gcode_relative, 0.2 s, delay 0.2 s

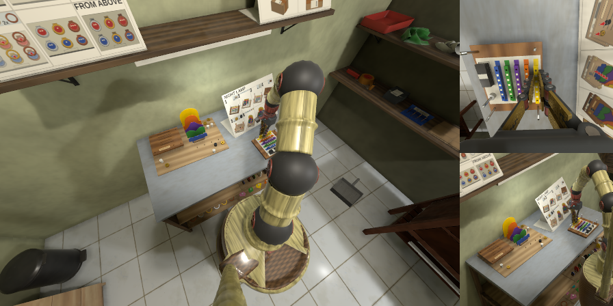R 506 -367 62, 0 0 -100, 100 0 0, 9. Base. Camera 38 153 868, 46 -26 -85, -49 -87 0

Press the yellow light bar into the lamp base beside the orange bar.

G91 G1 X0.2 Y0.4 Z-0.3 A-0.1 B-0.3 C0.0 S0.0
